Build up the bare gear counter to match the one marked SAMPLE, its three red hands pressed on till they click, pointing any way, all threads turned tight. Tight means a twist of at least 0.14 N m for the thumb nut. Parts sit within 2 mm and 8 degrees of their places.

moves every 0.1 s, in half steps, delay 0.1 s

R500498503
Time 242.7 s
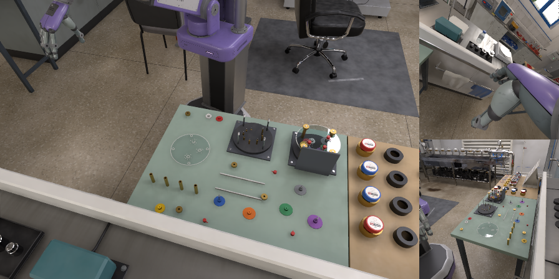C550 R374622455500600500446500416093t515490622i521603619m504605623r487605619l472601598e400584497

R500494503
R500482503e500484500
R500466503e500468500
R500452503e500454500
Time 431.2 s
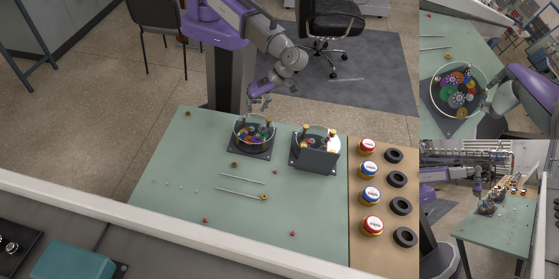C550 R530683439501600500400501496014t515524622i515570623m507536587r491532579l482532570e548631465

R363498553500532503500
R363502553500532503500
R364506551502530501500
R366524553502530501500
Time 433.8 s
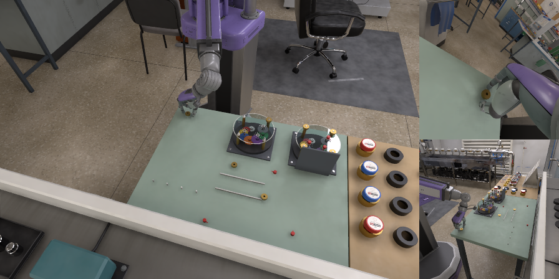C550 R465711464500600500411500546014t515524622i515571623m507536587r491532579l482532570e491653479

hold
Rt500504500i500496499
Rt499504500i500495499
hold
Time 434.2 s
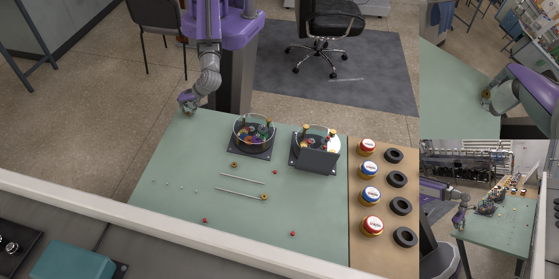C550 R465711464500600500411500546006t515530622i515565623m507536587r491532579l482532570e491653479

Rt500499500i500504501
Rt501504498i500501500m500500498r500499498l500500499
Rt501505498i501498500m500498496r500499496l501499496
Rt500506498i500495499m500498496
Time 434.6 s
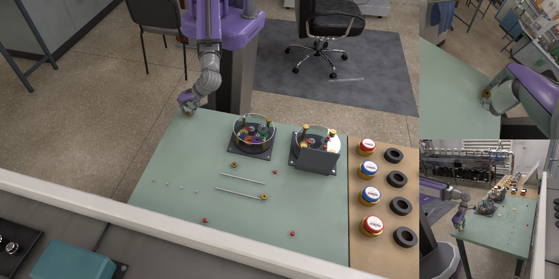C550 R465711464500600500411500546005t515532621i515567623m507536586r491531578l482532569e491653479

Rm500498496r500499496l501499496
Rm500498496r500499496l501499496
Rm500498496r500499496
R499496502m500499496r500499496l501500497
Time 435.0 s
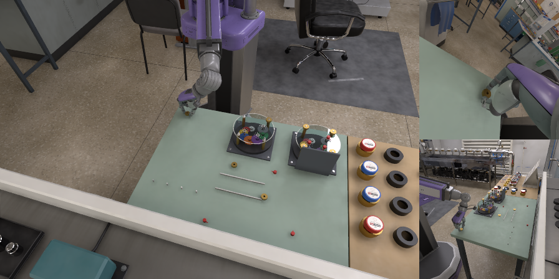C550 R465711464500600500411500546002t515533621i515566622m507533581r492530573l483531564e491653479

R499494502r500499496
R499492502
R499486502m500500497r500500497
R499472502
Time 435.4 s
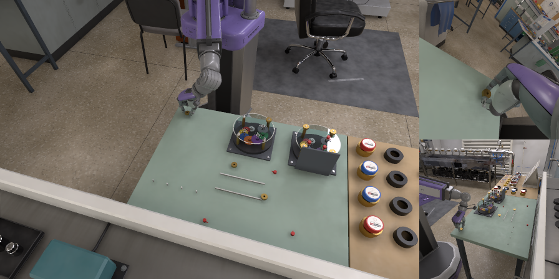C550 R465710464500600500411500546002t515533621i515565622m507533578r492529570l483531561e491653479

R504448498
R512418492
R535400475500498500500
R565396453500494500500
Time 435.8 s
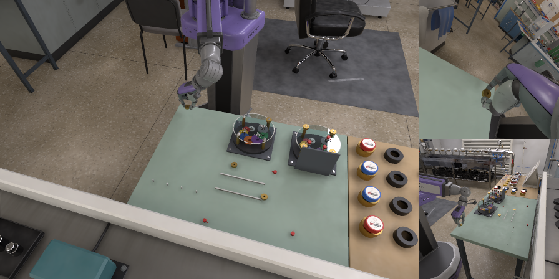C550 R466698462500600500411500546002t515533621i515566622m507533576r492529569l483531561e491645478

R592416434500492500500
R608448422500492500500
R615476417501492498500
R616490416501492498500
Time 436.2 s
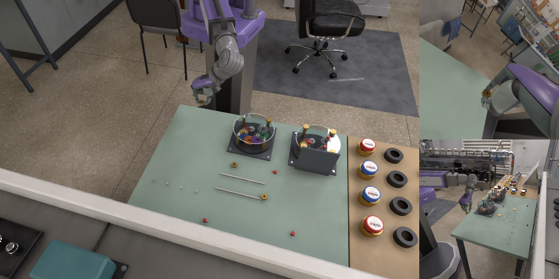C550 R485683449499600500409500542002t515533621i515566622m507533576r492529569l483531561e505632468

R618496414500492500500
R616500416498492499500
R618500417498492499500
R618498417500492497500
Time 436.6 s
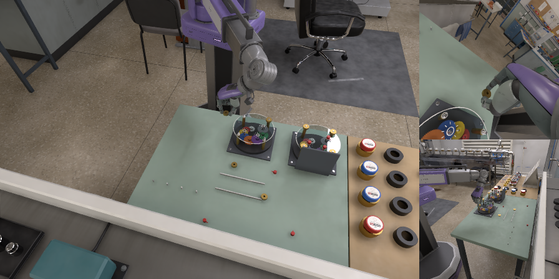C550 R508683432499600501407499537002t515533621i515566622m507533576r492529569l483531561e525631452

R616498416500492497500t501504500r500500498
R611498419498492499500
R599500430498492499500
R573504450
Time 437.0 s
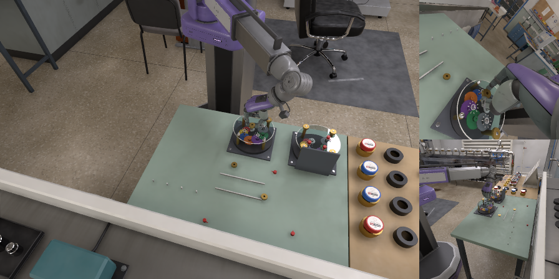C550 R531683416499600501405499532002t515533622i515565622m507533576r492529569l483531561e546631436

R543510469497496497500
R519520487
R505520497
Rt501505498
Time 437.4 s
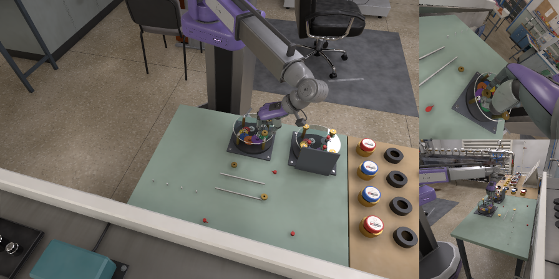C550 R539686411500600500405500530002t515533622i515565622m507533576r492529569l483531561e556633429

hold
hold
R499500502
R500504503
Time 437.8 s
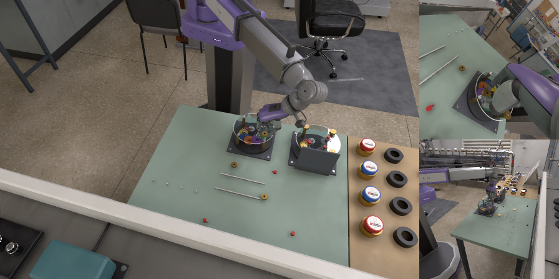C550 R539687410500600500404500530001t516533621i515566622m507533576r492529569l483531561e556634429

R502508501
R502510501
R500510500
R499510502
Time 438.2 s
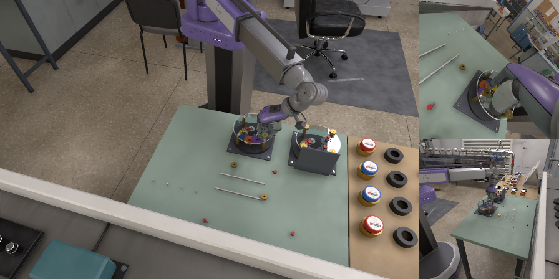C550 R539689410500600500405500530001t516533621i515566622m507533576r492529569l483531561e556636429

R499510502
R499508502
R499506502
R497504503
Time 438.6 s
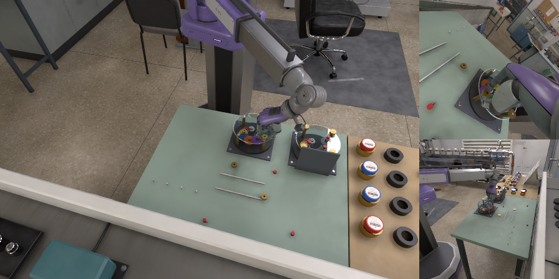C550 R539691410500600500404500530001t516533621i515566622m507533576r492529569l483531561e556638429

hold
hold
R499498502t499505499i500498500
R502498501t499502499i500499500r500500499
R506496500t501500500i500500499r500500501l499500500
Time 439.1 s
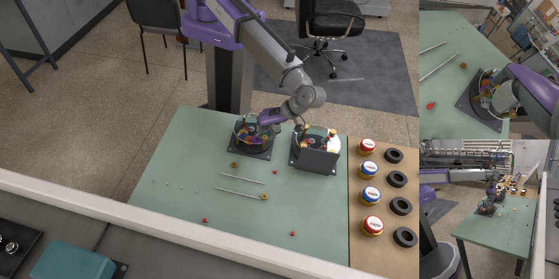C550 R539691410500600500404500530002t516532622i515565622m507533576r492529569l483531561e556639429

R508496499t500499500i500500499r499500500l499500500
R510498501i500500499r500500499l501500500
R513498503t500498500i500499500r500500499l501500500
R512498508t500497500i500498500
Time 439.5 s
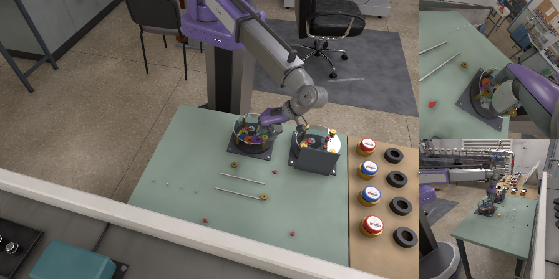C550 R541691410500600500405500530005t516532621i515570622m507533576r492529569l482531561e557638429

R512498508t500497500
R512498508
R513498506i501493500
R513498506
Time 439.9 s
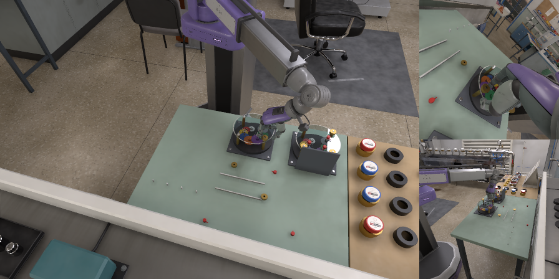C550 R543691411500600500405500530009t516529621i514574623m507533576r492529569l483531561e559639430

R513498501500500500500i501491499
R513498498i502490499
R512498495i502489498
R511498491
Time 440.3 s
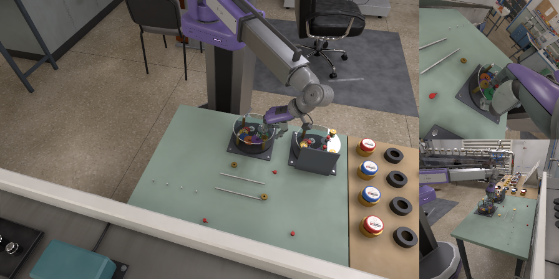C550 R545691412500600500405500530009t516529621i514573623m507533575r492529569l483531561e562639430

R506498487i502492499
R503498487i501498500
R501498490i500503501
R498498490t500497500i499506501m500501503r500500503l500500502
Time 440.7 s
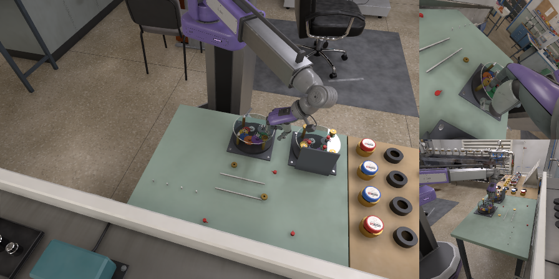C550 R547691410500600500405500530004t516529621i517562622m507533575r492529569l483531561e563639428

R496498489t500496500i499507501m500500505l500501506
R494498489i499508501
R492498491i499509501m500501503r500501503l500500504
R489498491i499509501m500501502l500500502
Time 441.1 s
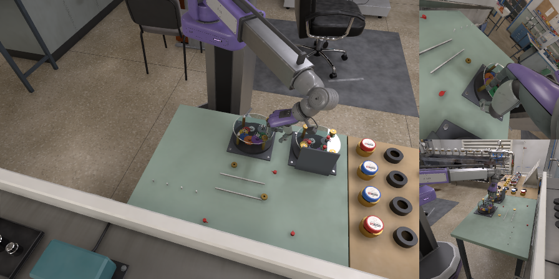C550 R547691408500600500405500530009t516525622i516565622m507533580r492529573l483531565e563639426

R487498494i499510501
R484498494i499511501m500501502
R483498498i499513500
R483498501i499515500
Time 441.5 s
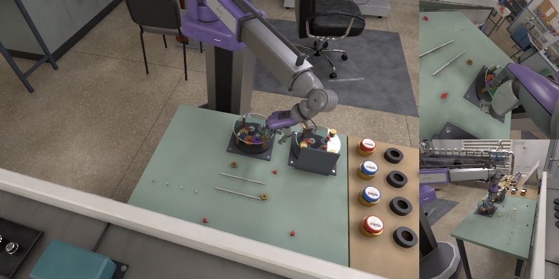C550 R546691406500600500405500530009t516525621i516564622m507534582r492530575l482531566e562638424

R482498505i498517500
R484498510i497518501
R485498514i497517501
R490498515i497513500
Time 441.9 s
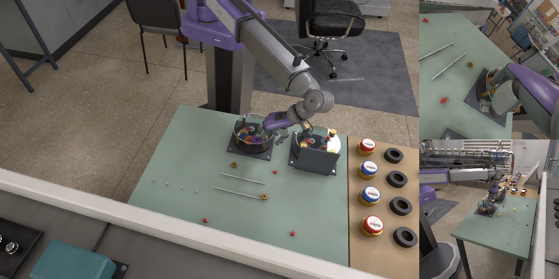C550 R543691405500600500404500529013t516525621i516571622m507535583r492530575l482531566e560638424

R494498513i499502500
R497500513t499500500i500492500m499501502r499501501l500501502
R498500514i501489501m499501503r499501502
R498498514t499500500i501490500r500501502l500501502
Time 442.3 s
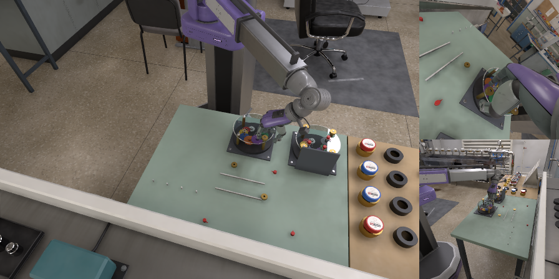C550 R542691408500600500405500530018t516525621i514581623m507535583r492530575l482531567e558639426

R502498513m500501502r500500502l500501502
R505498512i501494500r500500501
R508498512
R509498511i500493500l500500501
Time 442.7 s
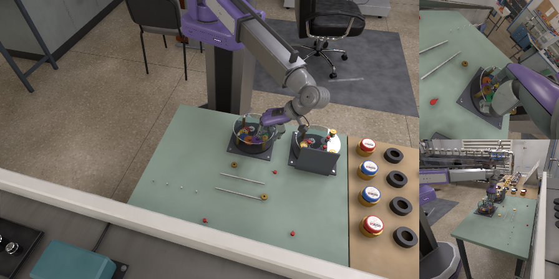C550 R542691410500600500405500530016t515525621i515575623m506536586r491531578l482533569e559639429

R512498508i500493499
R513498503i500492499
R513498501i501492499
R513498498
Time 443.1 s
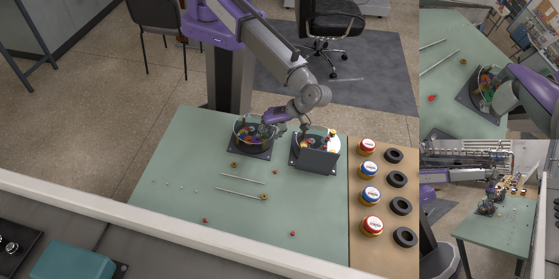C550 R544691412500600500405500530015t515525621i514573623m506536586r491531578l482532570e560639430

R512498495i501492499
R511498491i501491499
R508498488
R505498486i501494500
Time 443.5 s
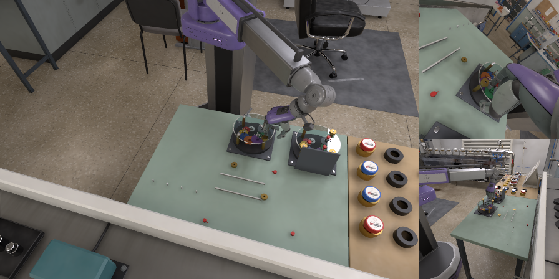C550 R547691412500600500405500530013t515525621i515570623m506536586r491531578l482532570e563639429

R502498486i501498500
R498498485i501500500
R496498486i500502500
R493498486i500504500
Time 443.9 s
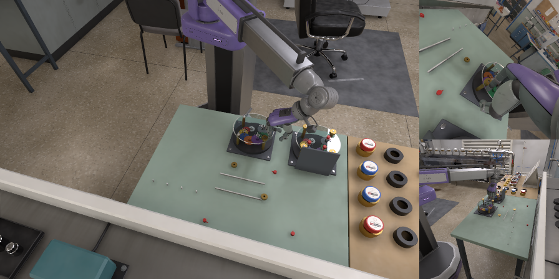C550 R548691409500600500405500530011t515525621i516564623m506536586r491531578l482532570e564639427

R492498491i500505500
R491498492i500506500
R490498494i499508501
R487498494i499509501
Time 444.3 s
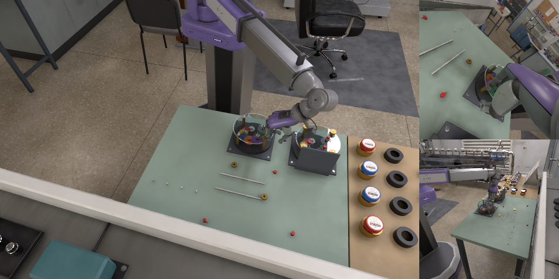C550 R547691407500600500405500530011t515525621i516564622m506536586r491531578l482532570e563639425

R484498497i499510501
R483498501i499512501
R482498505i498514501
R484498510i498516501
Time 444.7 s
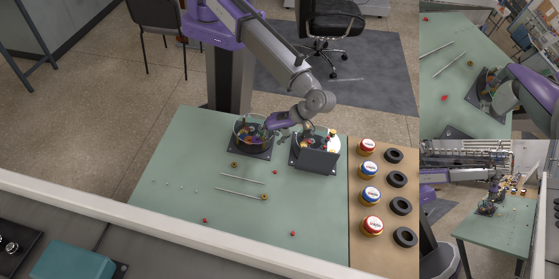C550 R545691405500600500404500530010t515525621i517563622m506536586r491531578l482532570e561639424

R487498512i497517501
R488498516i497517501
R493498517i496512500
R497498516i498500500
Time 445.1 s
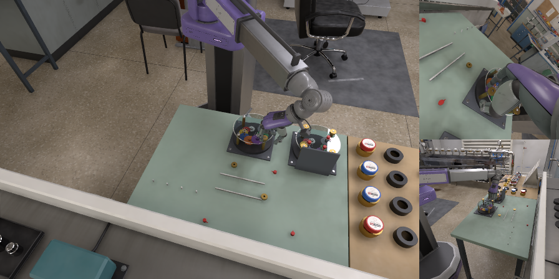C550 R542691406500600500404500529018t515525621i515578623m506536586r491531578l482532570e559639425

R498500514i500492500
R498500514i501491500m500500501l500500501
R502498513i501493500
R505498512i501495500
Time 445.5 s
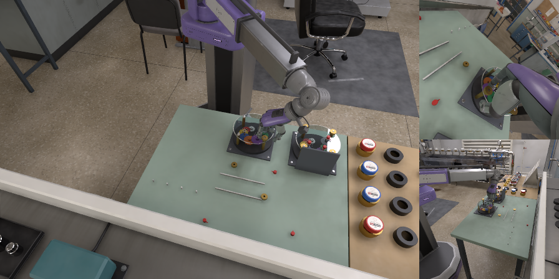C550 R542692409500600500405500530016t515524621i514576623m506536586r491531578l482532570e558639428

R506498511i501494500
R508498509
R510498506i501493500
R513498506
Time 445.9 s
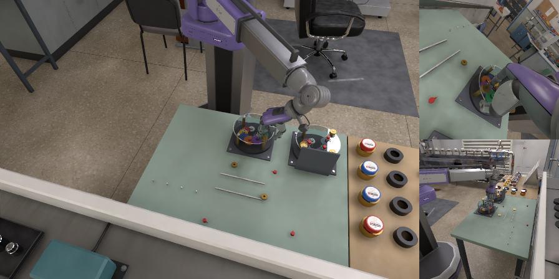C550 R543691411500600500405500530016t515524621i515574623m506536587r491531578l481532570e559639429

R514498502i501492499
R513498498i501492499
R512498495i501492499
R509498492i502492499
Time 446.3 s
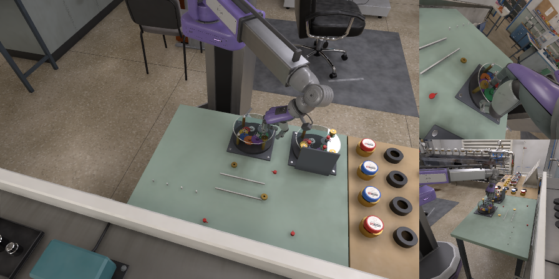C550 R545691412500600500405500530015t515524621i514573623m506536587r491531578l481532570e561639430

R508498488i502492499
R505498486
R502498486i501497500
R498498485i501500500
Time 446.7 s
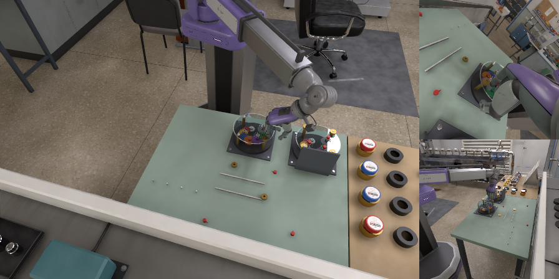C550 R548691411500600500405500530012t515525621i515566622m506536587r491531578l481532570e563639428

R496498486i500502501
R493498486i500504501
R492498491i500505501
R491498492i500506500
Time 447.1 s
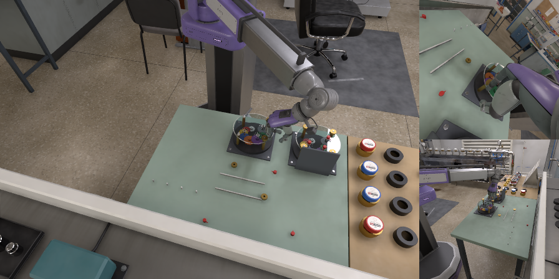C550 R547691408500600500405500530011t515525621i516565623m506536587r491531578l481532570e563639426

R490498494i499507500
R486498495i499509500
R484498497i499510500
R482498500i499512500
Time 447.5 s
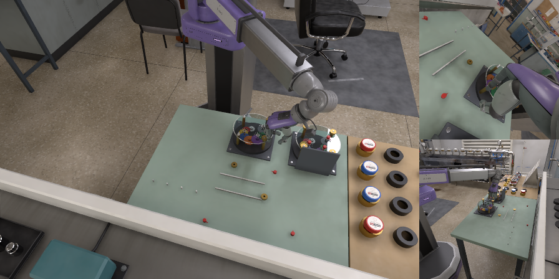C550 R546692406500600500405500530010t515525621i516564622m506536587r491531578l481532570e562639424

R483498504i499515501
R483498507i498517501
R487498512i497517501
R488498516i497517501
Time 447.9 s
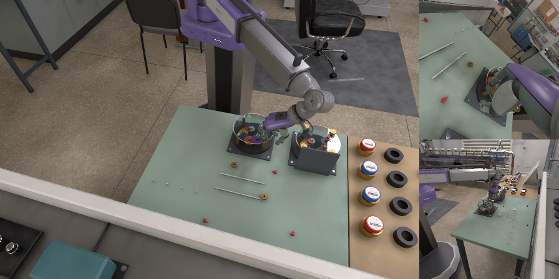C550 R543691405500600500404500529011t515525621i517565622m506536587r491531578l481532570e560639424

R491498519i497512500
R495498514i498500500
R497500513i500492500
R499500513i501490500
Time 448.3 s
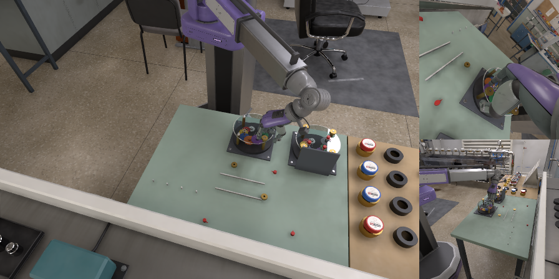C550 R542691408500600500404500530020t515525621i514582623m506536587r491531578l481532570e558639426

R501498514i501492500
R505498512
R508498512i500494500
R508498509i501494500
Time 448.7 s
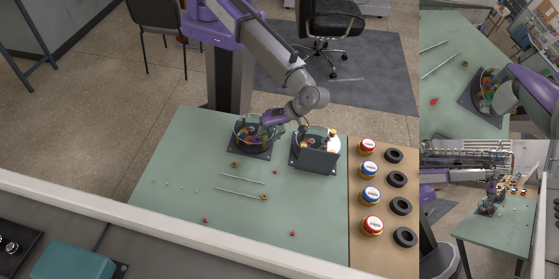C550 R542692410500600500405500530016t515524621i514575623m506536587r491531578l481532570e559639429

R509498508i501493499
R512498505i501493499
R514498502i501492499
R514498499
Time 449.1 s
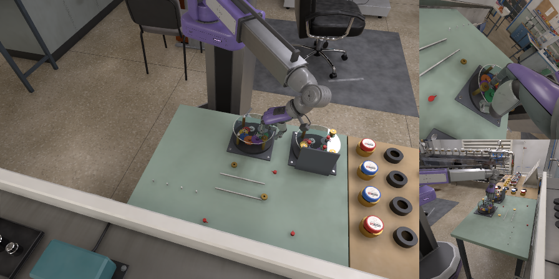C550 R544692412500600500405500530016t515525621i515574623m506536587r491531578l481532570e560639430

R514498496i501491499
R511498494i502491499
R508498488i502491499
R503498487
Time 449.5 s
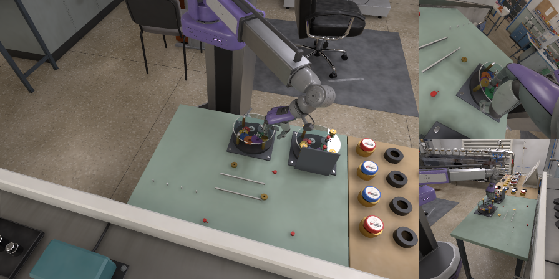C550 R547692412500600500405500530014t515525621i515571623m506536587r491531578l481532570e563639429

R501498490i501497500
Ri501500501
hold
Ri500503501
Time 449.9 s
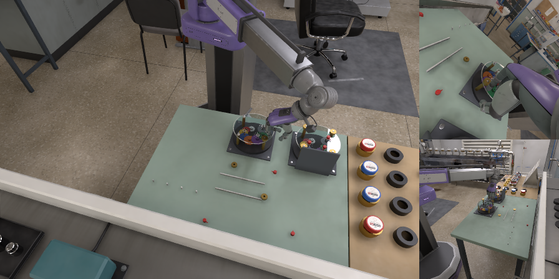C550 R548692410500600500405500530011t515525621i516564622m506536587r491531578l481532570e564639428

Ri500505501
Ri500506501
R497498495i500507501
R495498490i500508500
R495500488i500509500
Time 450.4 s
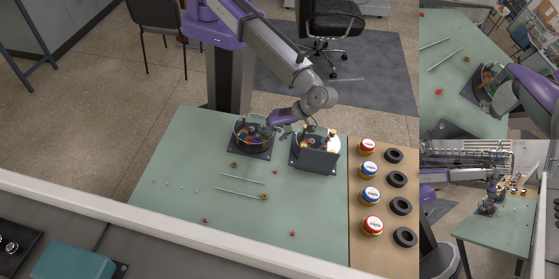C550 R548692410500600500405500530011t515525621i516565623m506536587r491531578l481532570e564639428

R492500488i500510500
R489500488i500511500
R488498489i499512500
R487498491i499513500
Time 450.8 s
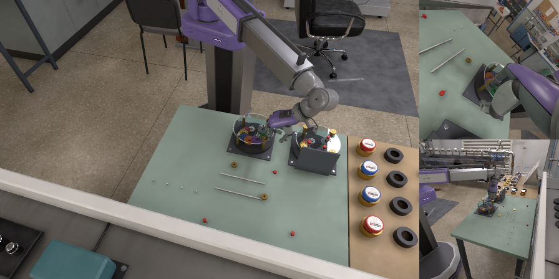C550 R547692408500600500405500530012t515525621i516566623m506536587r491531578l481532570e563639425

R484498494i499514500
R481498494i499515500
R480498498i498517501
R482498503i498520501
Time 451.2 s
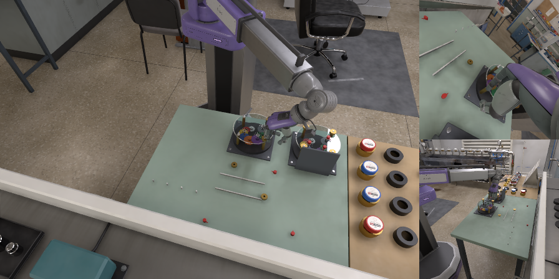C550 R546692406500600500405500530010t515525621i516564621m506536587r491531578l481532570e562639424

R482498508i497520501
R503498503i497518500
Ri497509500
Ri499494501
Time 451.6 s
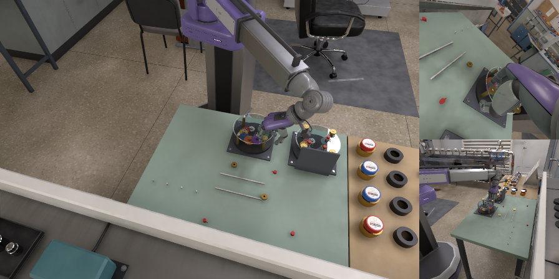C550 R543692406500600500404500530020t515525621i515583623m506536587r491531578l481532570e560639424

Ri500487501
Ri501484501
Ri501484500
Ri500485499
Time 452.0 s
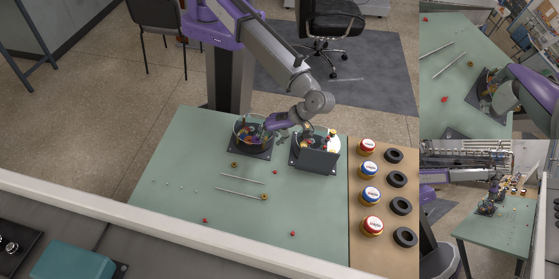C550 R544692405500600500404500530019t515524621i515581623m506536587r491531578l481532570e561639423

Ri500486499
R503498505i499488499
R503498503
R503498500i499491498
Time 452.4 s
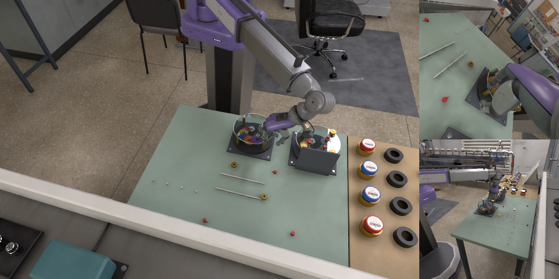C550 R544692405500600500404500529014t515525621i516571623m506536587r491531578l481532570e561639423

R501498496i499495499
R497498500i499503500
R493498508i499508501
R491498511
